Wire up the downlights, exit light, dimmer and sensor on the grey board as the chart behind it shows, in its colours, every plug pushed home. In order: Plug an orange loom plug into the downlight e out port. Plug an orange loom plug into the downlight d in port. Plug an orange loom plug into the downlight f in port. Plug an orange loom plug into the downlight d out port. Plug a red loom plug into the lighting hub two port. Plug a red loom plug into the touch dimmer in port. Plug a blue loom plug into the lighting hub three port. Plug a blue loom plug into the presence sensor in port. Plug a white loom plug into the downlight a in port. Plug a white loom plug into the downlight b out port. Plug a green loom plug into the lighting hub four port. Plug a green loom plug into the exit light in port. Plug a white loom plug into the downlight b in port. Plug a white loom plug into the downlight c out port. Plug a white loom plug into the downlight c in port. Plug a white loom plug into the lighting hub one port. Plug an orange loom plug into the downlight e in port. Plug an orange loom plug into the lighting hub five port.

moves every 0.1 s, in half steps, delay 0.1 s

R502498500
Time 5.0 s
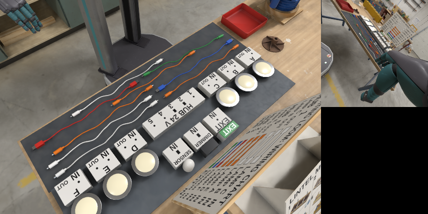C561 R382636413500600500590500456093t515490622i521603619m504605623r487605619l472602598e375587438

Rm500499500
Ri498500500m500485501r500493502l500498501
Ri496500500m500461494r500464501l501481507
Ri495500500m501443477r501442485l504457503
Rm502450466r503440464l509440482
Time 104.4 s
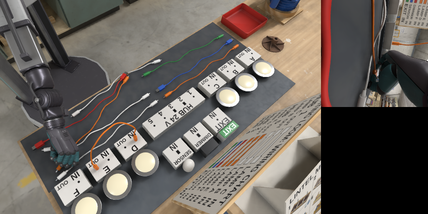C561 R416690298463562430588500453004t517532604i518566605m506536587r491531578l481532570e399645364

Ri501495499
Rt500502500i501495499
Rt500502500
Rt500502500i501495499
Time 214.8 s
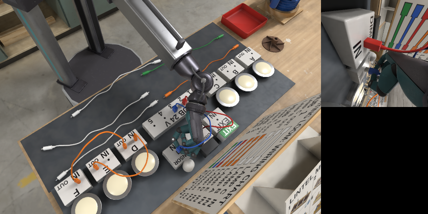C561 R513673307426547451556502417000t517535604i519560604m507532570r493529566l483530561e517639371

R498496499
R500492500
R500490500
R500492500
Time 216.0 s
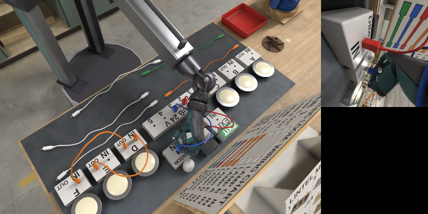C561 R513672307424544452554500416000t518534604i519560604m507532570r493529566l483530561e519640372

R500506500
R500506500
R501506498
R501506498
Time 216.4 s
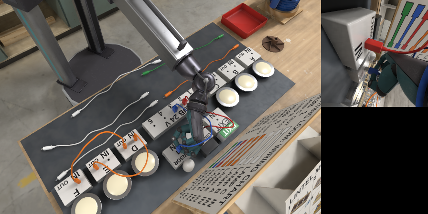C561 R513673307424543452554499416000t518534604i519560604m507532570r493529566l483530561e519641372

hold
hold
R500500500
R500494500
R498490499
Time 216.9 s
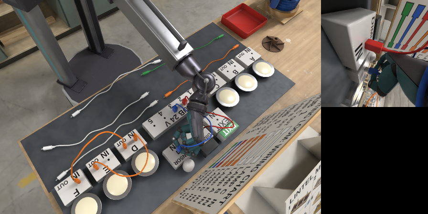C561 R513673307424544452554500416000t518535604i519560604m507532570r493529566l483530561e519641371

R498490499
R500494500
hold
hold
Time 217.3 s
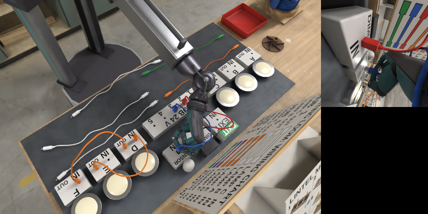C561 R513671307424544452554500416000t518534604i519560604m507532570r493529566l483530561e519640372

hold
R500500496499504502500
R500500493499506502500
R500502493499506502500
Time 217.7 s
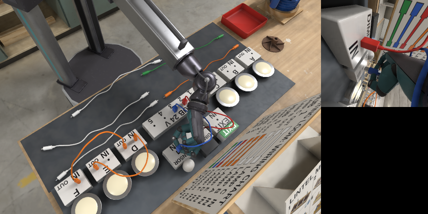C561 R513671306423543453552500415000t518534604i519560604m507532570r493529566l483530561e519640371

R498502496
R499502497500502500500
R501504498
R500506500
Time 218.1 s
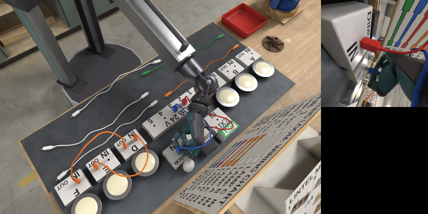C561 R513672306422543455550499413000t518534604i519560604m507532570r493529566l483530561e520640370

R500508500
R500506500
R500506500
hold
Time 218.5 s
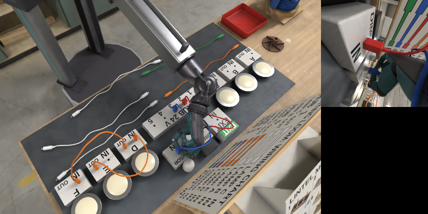C561 R512673306422543455550499413000t518534604i519560604m507532570r493529566l483530561e520641370

R501506498
hold
hold
hold
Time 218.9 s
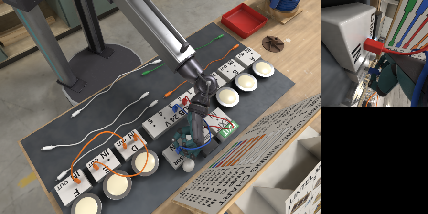C561 R513673306422543454550499413000t517535604i519560604m507532570r493529566l483530561e521642369

R500500500
R500496500
R501492498
R501488498
hold
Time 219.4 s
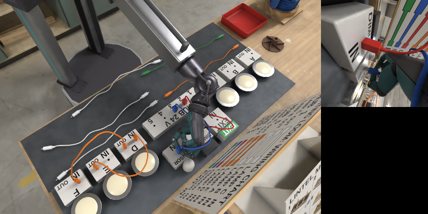C561 R513672306422543455550499413000t518534604i519560604m507532570r493529566l483530561e520641370

hold
R500500500
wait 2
R503502502
R505504503497502501500
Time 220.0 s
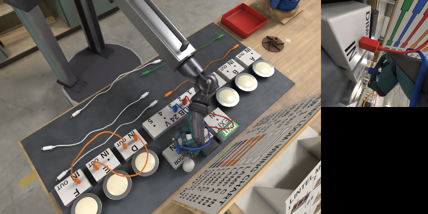C561 R513671306422543455550499413000t518534604i519560604m507532570r493529566l483530561e520640370

R504504500
R503506499
R500506500
R500506500
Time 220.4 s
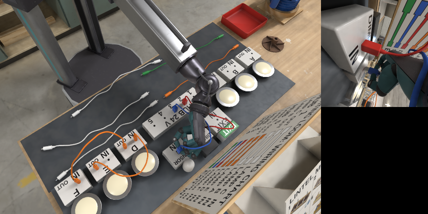C561 R513672306421542455549499413000t518534604i519560604m507532570r493529566l483530561e521641370

R500506500
R500508500
hold
hold
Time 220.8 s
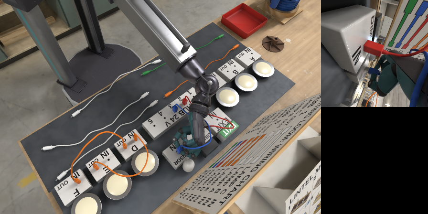C561 R513673306421542455549498413000t518535604i519560604m507532570r493529566l483530561e522642370

hold
R500502500
R500496500
R501492498
R501490498
hold
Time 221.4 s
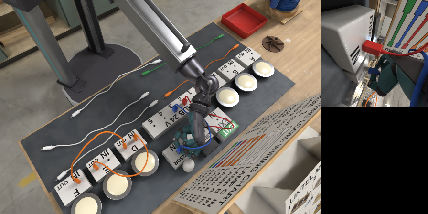C561 R513672306421542455549499413000t518534604i519560604m507532570r493529566l483530561e521641370

R500496500
hold
hold
hold
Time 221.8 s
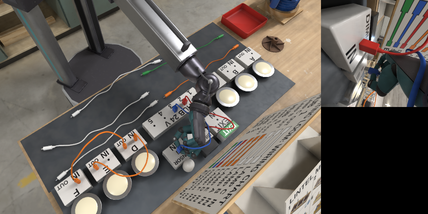C561 R513671306421542455549499413000t518534604i519560604m507532570r493529566l483530561e521640370

R496502502
R495502504
R495502504502498501500
hold
R499502502
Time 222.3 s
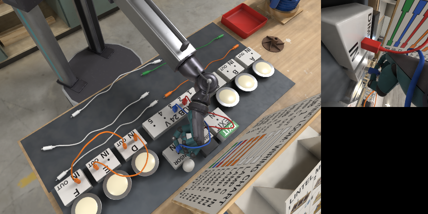C561 R512672307421542454550499413000t518534604i519560604m507532570r493529566l483530561e520641371

R500504500
R500506500
R500508500
R500508500
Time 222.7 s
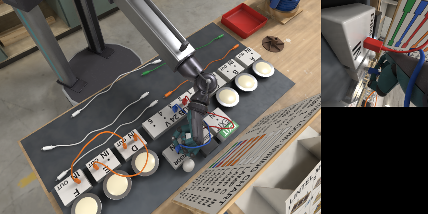C561 R512672307422542454550499413000t518534604i519560604m507532570r493529566l483530561e520641371

R500506500
R500506500
hold
hold
